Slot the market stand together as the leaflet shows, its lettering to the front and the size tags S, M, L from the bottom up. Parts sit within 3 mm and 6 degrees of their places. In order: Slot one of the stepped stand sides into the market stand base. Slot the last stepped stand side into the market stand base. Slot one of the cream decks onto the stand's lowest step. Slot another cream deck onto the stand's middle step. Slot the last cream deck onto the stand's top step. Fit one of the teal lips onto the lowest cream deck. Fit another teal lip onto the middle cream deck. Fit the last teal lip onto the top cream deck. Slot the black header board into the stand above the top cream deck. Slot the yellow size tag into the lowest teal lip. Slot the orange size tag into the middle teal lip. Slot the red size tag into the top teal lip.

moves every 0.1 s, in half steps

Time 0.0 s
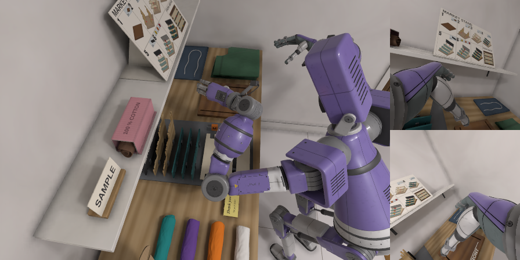C551 R586667487412545488479486597096t515488623i521606624m504606625r487607622e675708493 L513677446493555583594531487096t515512623i521394624m504394625r487393622e511709355

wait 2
Ri501500500r500489501
Ri502500500m501500500r500458494
Ri502500500m502500500r502437467
Rm502500500r503449447
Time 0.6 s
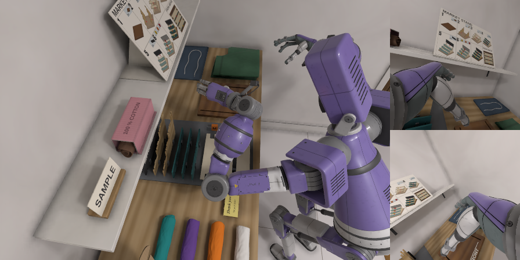C551 R586667487412545488479486597096t515488623i523605624m505606625r488563614e675708493 L513677446493555583594531487096t515512623i521394624m504394625r487393622e511709355

Rr502477457
Rr501496479
Rr500499493
Rr500500495
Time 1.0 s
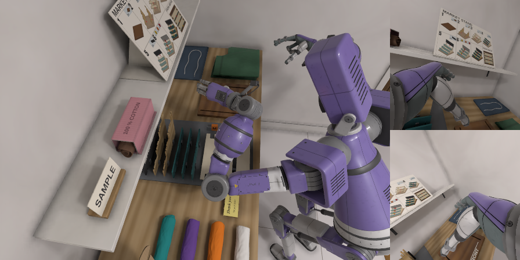C551 R586667487412545488479486597096t515488623i523606624m506606625r490539570e675708493 L513677446493555583594531487096t515512623i521394624m504394625r487393622e511709355

R500496500 L500496500
R502488499r500501498e511482498 L500488500e504502514
R502476499e517466496 L502474499e507500522
R502464499e518454495 L502464499e509490521
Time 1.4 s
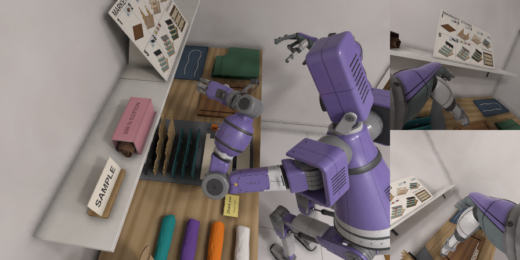C551 R586664487411545488479486597096t515488623i523606624m506606625r490540566e677704493 L514674446493555583594531487096t515512623i521394624m504394625r487393622e511709358

R500454500e514448496 L502454499e509478521
R500446500501500502500e509442496 L500446500e510470522
R500442500e505440497 L500442500501500502500e508466523
R502452499e505450497 L500452500e508470516
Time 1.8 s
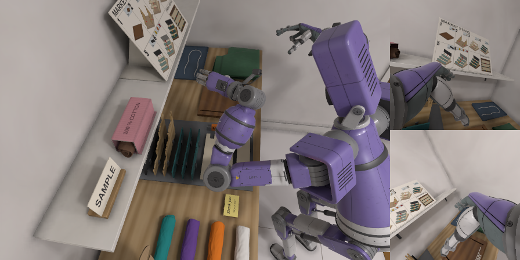C551 R586653487411544488479485597096t515488623i523606624m506606625r490540566e679692492 L514663446493555583594532487096t515512623i521394624m504394625r487393622e513703363

R502456499e505454497 L500456500e508468512
R500462500e507458496 L500460500e507468507
R500456500e504454495 L500458500e508468509
R500454500e506452494 L502456499e508466509
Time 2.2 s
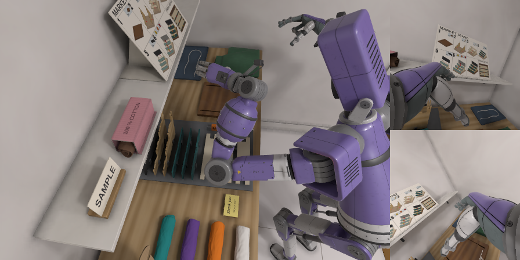C551 R586644486411544488479485597096t515488623i523606624m506606625r490540566e680683491 L514654446493554584594532487096t515512623i521394624m504394625r487393622e515696365

R500454500e506450494 L502452499e508462509
R500458500e508454495 L500458500e509464506
R502458499e507456493 L500458500e510466505
R502456499e509452492 L500456500e511464502
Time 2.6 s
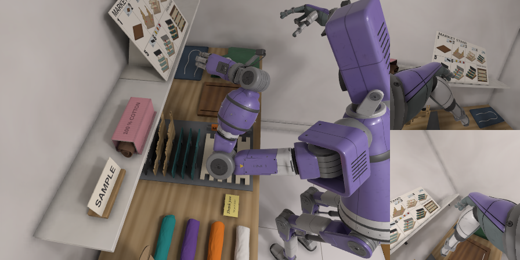C551 R586635486411544488479485597096t515488623i523606624m506606625r490540566e681673490 L514644446493555584594532487096t515512623i521394624m504394625r487393622e517688366

R502454499e511450491 L502454499e512462504
R500456500e511450491 L500454500e512464504
R500454500e508450490 L500454500e515464505
R500454500e511450488 L500454500e518464502
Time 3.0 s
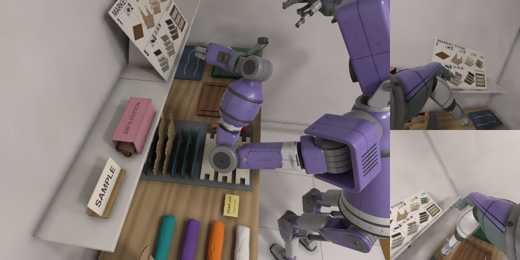C551 R586625486411544488479485597096t515488623i523606624m506606625r490540566e683662488 L514634446493554584594532487096t515512623i521394624m504394625r487393622e519680367

R498460501e515450486 L500460500e522466500
R498472501e518456484 L498472501e524476496
R498484504e516468485 L498484504e524486496
R498494504499500498500e511484491 L498496504499500498500e520500506
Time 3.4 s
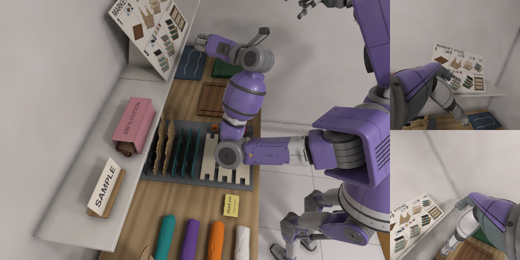C551 R586618486411544488479485597096t515488623i523606624m506606625r490540566e686653484 L514627446493554584594532487096t515512623i521394624m504394625r487393622e524674367

R498504504 L498506504e511508510
hold
hold
hold
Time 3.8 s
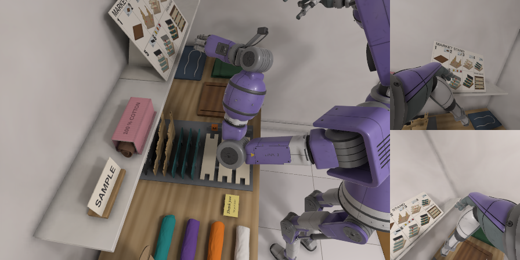C551 R586619487412545488479486597096t515488623i523606624m506606625r490540566e687653484 L513629447493555583594531487096t515512623i521394624m504394625r487393622e526676368

hold
R499498498498500501500
R494500494495496503500
R483502485488492508500e496506501
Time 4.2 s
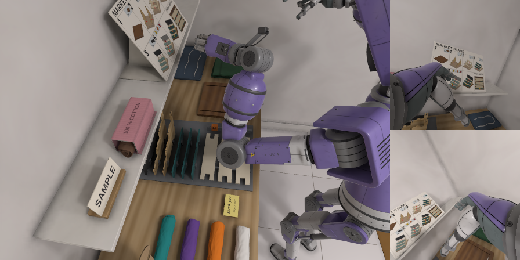C551 R585619486411543485478488597096t515488623i523606624m506606625r490540566e686653484 L513628447493555583594531487096t515512623i521394624m504394625r487393622e525676368

R472504475477486512500e491510501
R464506466467480519500e490516499
R456506457456476524500e484524498
R454502451444472527500e480530499
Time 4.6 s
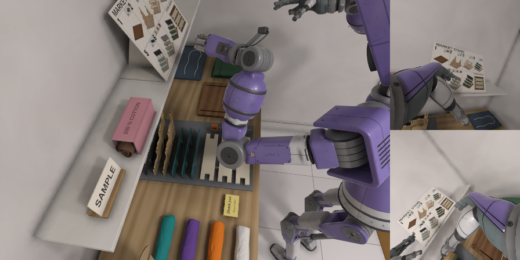C551 R577619477410523463464509593096t515488623i523606624m506606625r490540566e684657484 L513628447493555583594531487096t515512623i521394624m504394625r487393622e526676368

R453498447431468530500e476536496
R456494447419466533500e477542494
R462484453409466536500e476544492
R467482464394464535500e474552489
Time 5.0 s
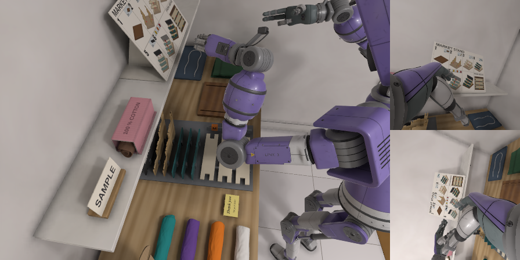C551 R568615466423471443437547562096t515488623i523606624m506606625r490540566e679665483 L513628447493555583594531487096t515512623i521394624m504394625r487393622e526676368

R474478481385464536500e473556484
R482476505378464536500e474556479
R489486531368464536500e475562476
R492502558364466533500e476564470
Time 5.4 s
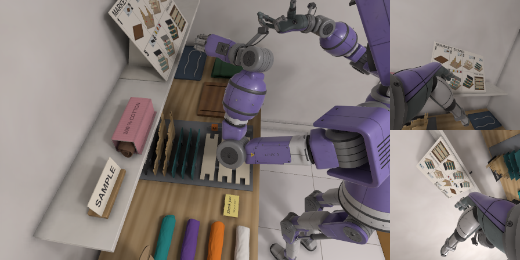C551 R566610471449416481415553492096t515488623i523606624m506606625r490540566e673677479 L513629447493555583594531487096t515512623i521394624m504394625r487393622e525676368

R495524580361468536500e477564465
R497548598358472538500e479562461
R498582611356476539500e482564457
R500612610363482539500e483560456
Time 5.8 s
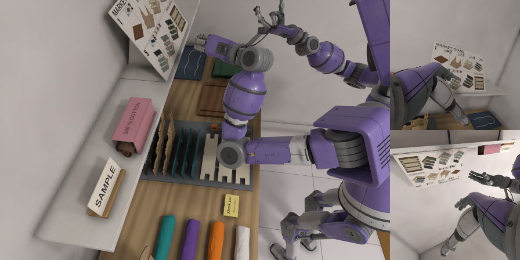C551 R566623495469428562415491447096t515488623i523606624m506606625r490540566e668690471 L513628447493555583594531487096t515512623i521394624m504394625r487393622e526676368

R503640600367488541500e487556454
R508662586374496541500e488552453
R512676566380504540500e490548452
R515684545388510537500e492544451
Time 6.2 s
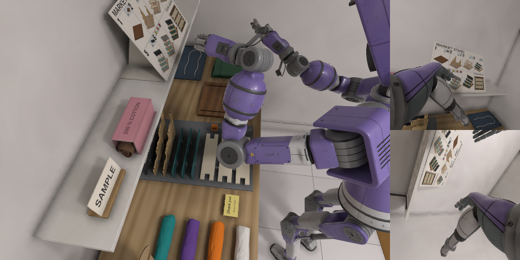C551 R568660513479496598428432482096t515488623i523606624m506606625r490540566e666701461 L513628447493555583594531487096t515512623i521394624m504394625r487393622e525676368

R518680524400516534500e493538452
R522674505410520530500e494534454
R524658489421522525500e494528458
R525636479434524519500e496524464
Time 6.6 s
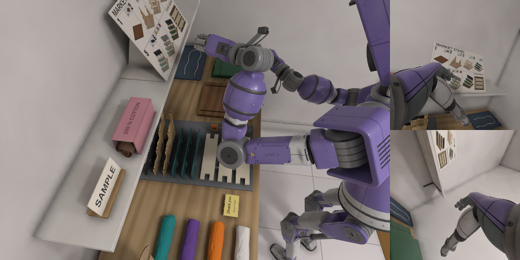C551 R573697513487552584446425538096t515488623i523606624m506606625r490540566e665709452 L513628446493555583594531487096t515512623i521394624m504394625r487393622e525676368

R522614476445522514500e495518470
R520588475459518510500e496514476
R514558481473514506500e499510484
R510538486482508502500e498506489
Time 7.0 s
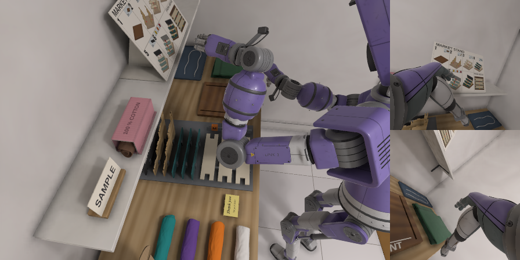C551 R577715507492572569457435563096t515488623i523606624m506606625r490540566e665712446 L513628447493555583594531487096t515512623i521394624m504394625r487393622e525676368

R504514495
hold
R500500500500500500500
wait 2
B501499504
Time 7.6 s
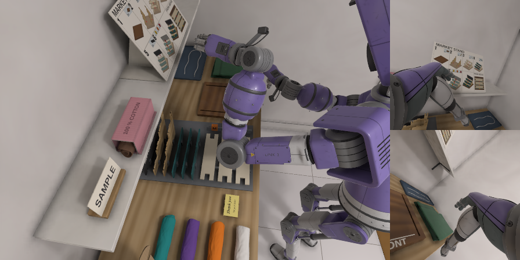C551 R577716507492573568457436564096t515488623i523606624m506606625r490540566e665712446 L513628446493555583594531487096t515512623i521394624m504394625r487393622e525676368

B502497511
B504495521
B506492531
B508490540
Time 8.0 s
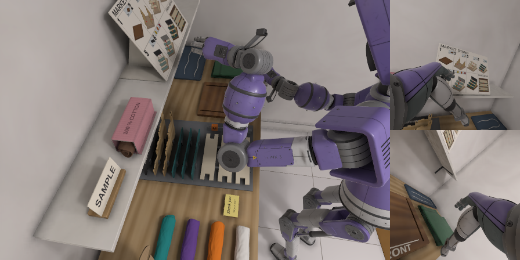C551 R570715506488573567454436562096t515488623i523606624m506606625r490540566e661712449 L510628442489555583595531492096t515512623i521394624m504394625r487393622e526676364

B510488548
B511486557
B513484563
B514483569
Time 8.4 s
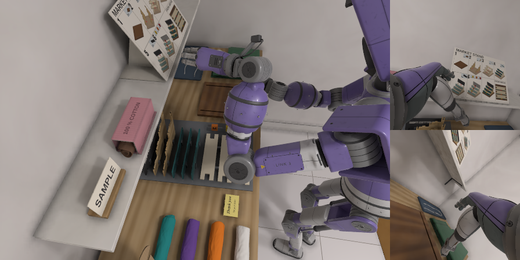C551 R551716500478573564445436554096t515488623i523606624m506606625r490540566e650712459 L502628428476555580595531507096t515512623i521394624m504394625r487393622e530676354

B515481575
B516481579
B517480583
B518479585
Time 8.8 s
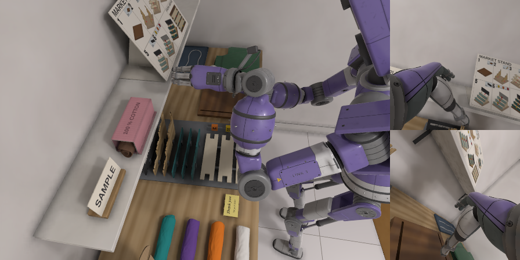C551 R526715487464573558434436540096t515488623i523606624m506606625r490540566e631712469 L494628405458555572591531529096t515512623i521394624m504394625r487393622e538676340

R498502501 B518479584
B517480584
B517481581
B516481578
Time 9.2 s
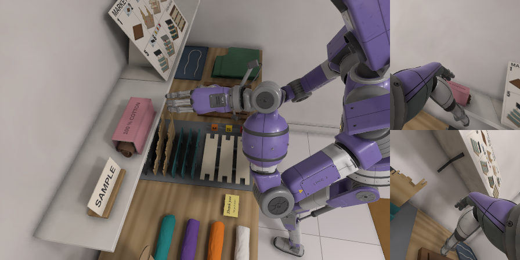C551 R502716468451573547426436523096t515488623i523606624m506606625r490540566e609712475 L491628380442555560581531550096t515512623i521394624m504394625r487393622e550676327

B515481575
B514483569
B513484563
B511486556
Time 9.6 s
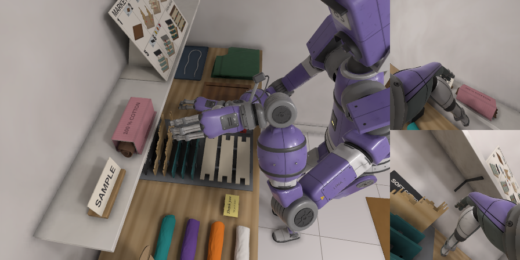C551 R486716447442573536423436507096t515488623i523606624m506606625r490540566e589712476 L494628359431555547569531565096t515512623i521394624m504394625r487393622e563676319

B510488549
B508490542
B506492531
B504494522
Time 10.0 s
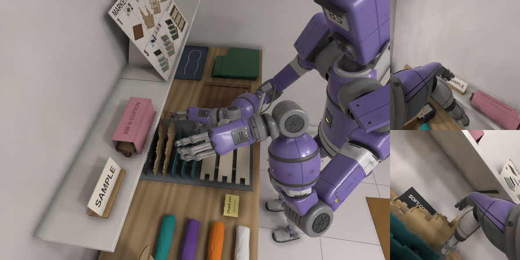C551 R479716433438573529423436497096t515488623i523606624m506606625r490540566e578712475 L498628347426555538560531573096t515512623i521394624m504394625r487393622e571676316

B503497512
hold
hold
hold
